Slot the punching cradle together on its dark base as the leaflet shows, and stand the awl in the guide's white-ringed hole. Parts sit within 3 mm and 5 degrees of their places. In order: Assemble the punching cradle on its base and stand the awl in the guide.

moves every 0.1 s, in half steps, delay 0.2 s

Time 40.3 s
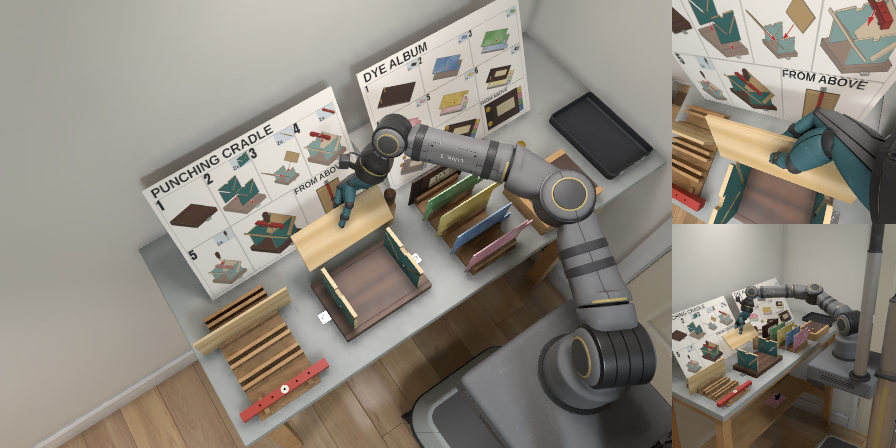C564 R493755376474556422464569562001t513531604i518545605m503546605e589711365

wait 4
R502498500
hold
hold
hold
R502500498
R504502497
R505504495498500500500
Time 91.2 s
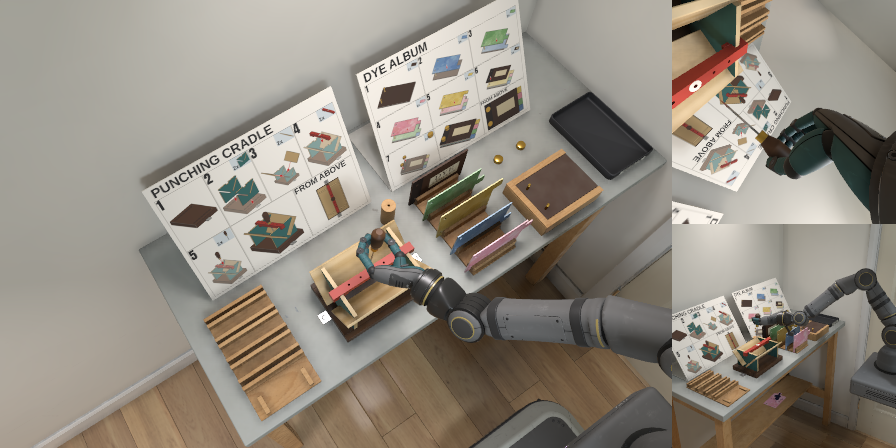C564 R509731354473513595404496474019t513524604i518555605m504555605e608678294

hold
R500506500502498500500
hold
hold
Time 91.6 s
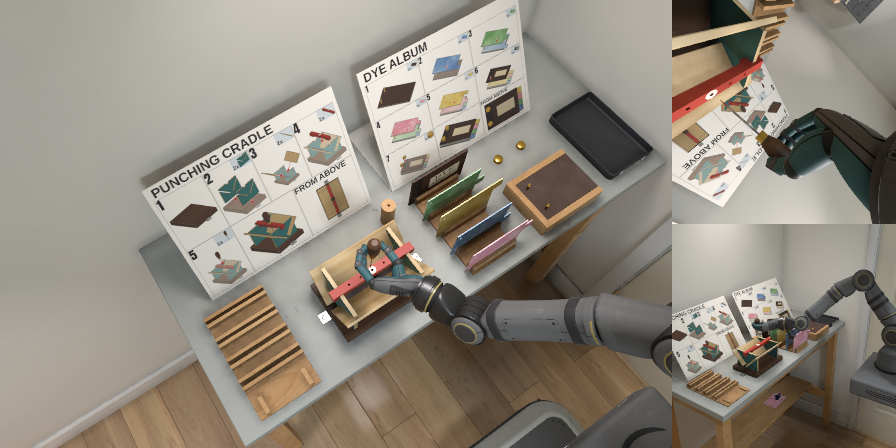C564 R509735353469510595405501469019t513524604i518555605m504555605e607680296

hold
R502504502497500496500
R503508504497500494500
R503508504497500494500
R502504502497500496500
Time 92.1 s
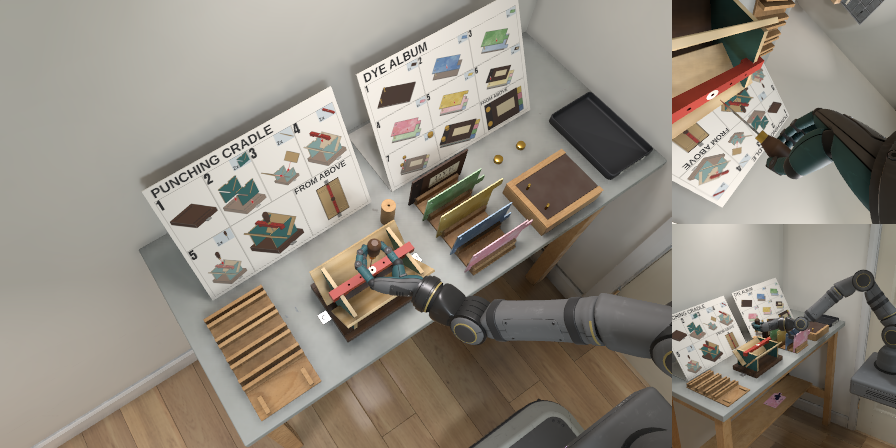C564 R509736353469511594405502469019t513524604i518555605m504555605e607680296

R502502502
hold
hold
hold
hold
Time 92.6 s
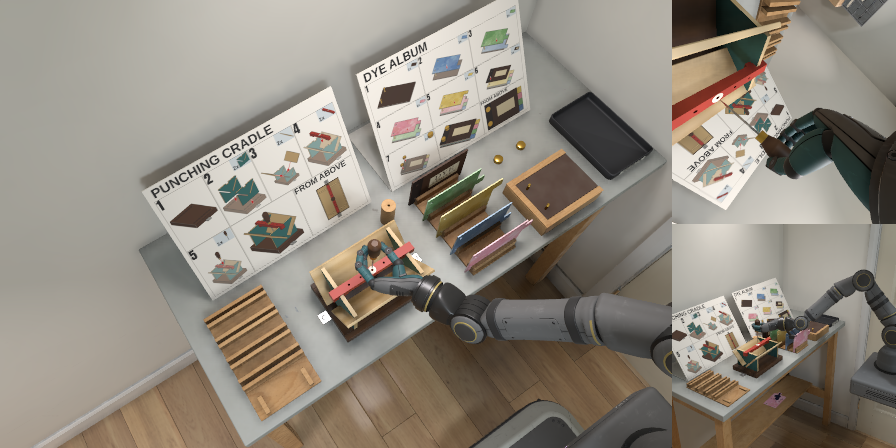C564 R509736353469512594405503468019t513524604i518555605m504555605e607680296

R500500500
R500504500
R502506500500500502500
R502508502
R502510502t499512497
R500510502
R500510502
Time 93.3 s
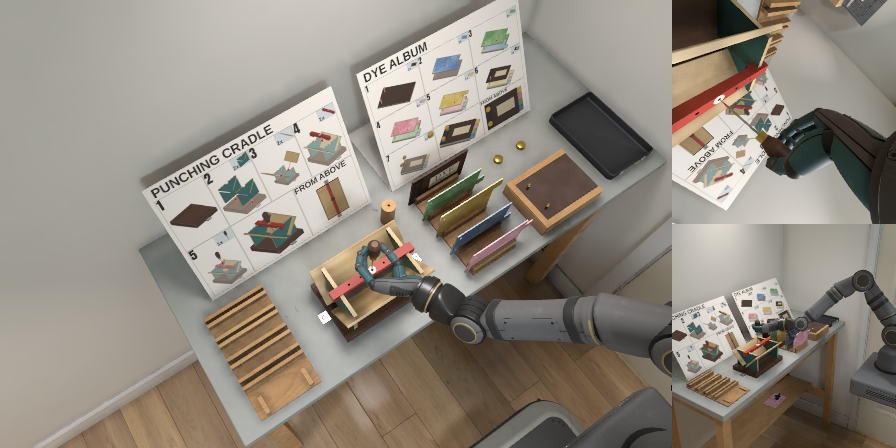C564 R509737353469512594405503468019t513524604i518555605m504555605e607681297

hold
R502502500
hold
hold
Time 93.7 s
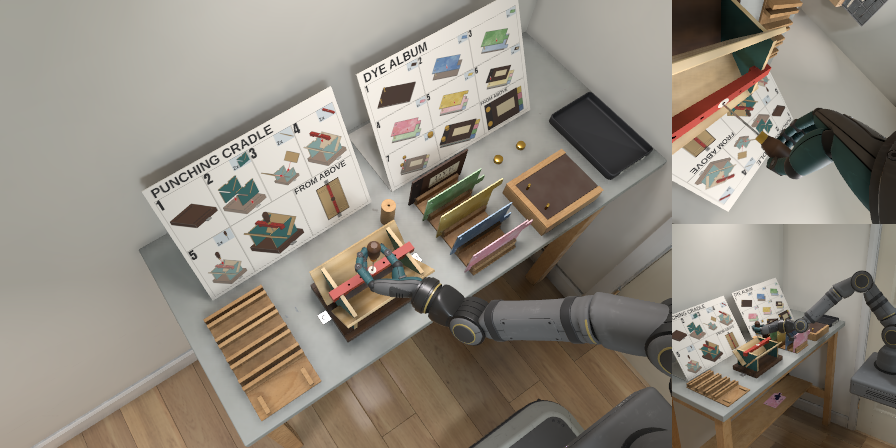C564 R509739353469512594405502468019t512524604i518555605m504555605e606681297

hold
R500514502
R500530502
R500544502e490526524
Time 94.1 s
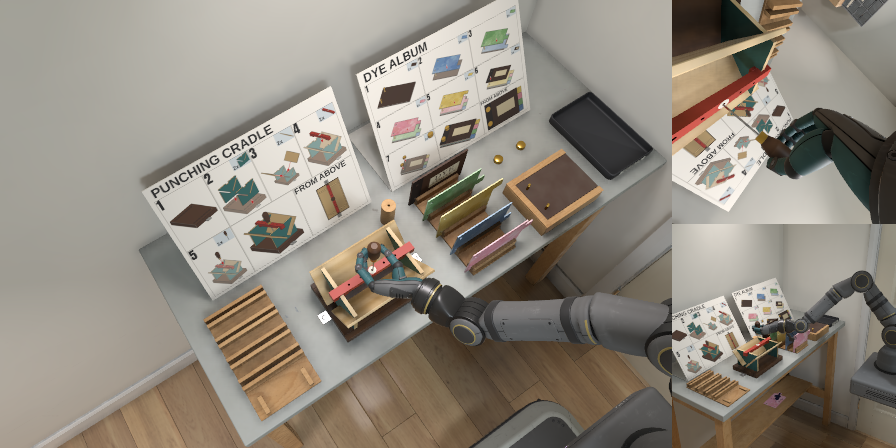C564 R509739353469512594405502468019t512524604i518555605m504555605e606681297

R502550502
R502550502t501512497
R502550502
R500542500
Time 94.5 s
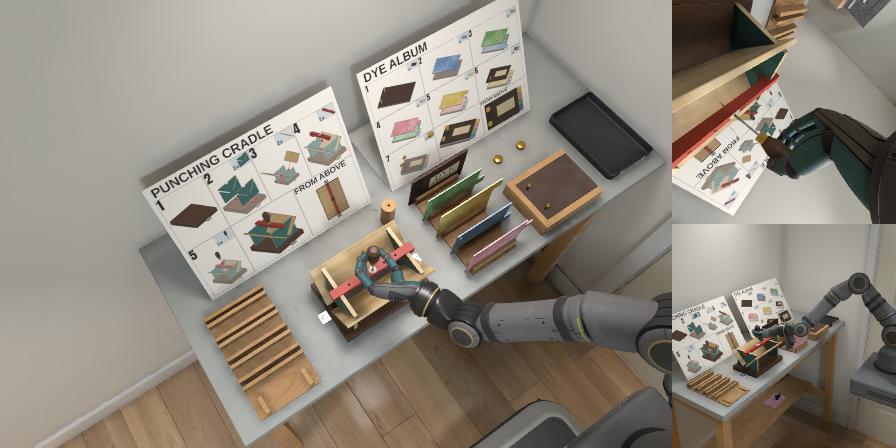C564 R509746353469512594405502468019t512524604i518555605m504555605e605686301

R502532500
R502518500
hold
hold
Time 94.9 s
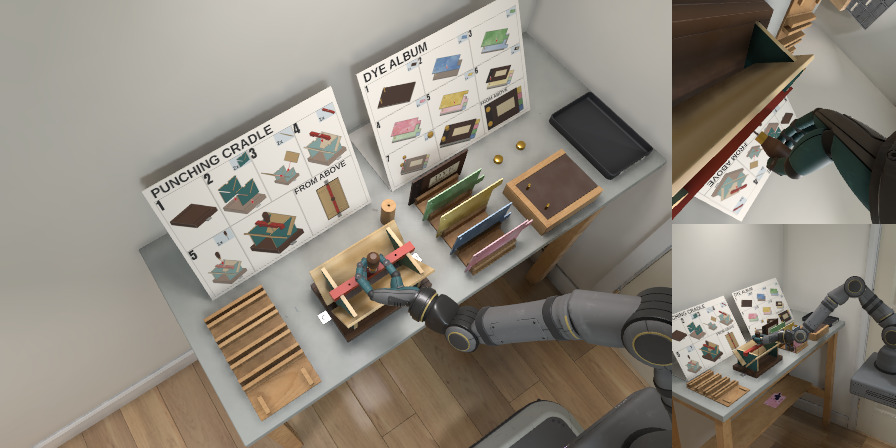C564 R509753353469512594405502469019t512524604i518555605m504555605e603689303

hold
R500500502t501509497i500494498m499497499
Rt500503500i500498500m500499500
Rt500499500i500501500m500501500
Rt500499500i500502500
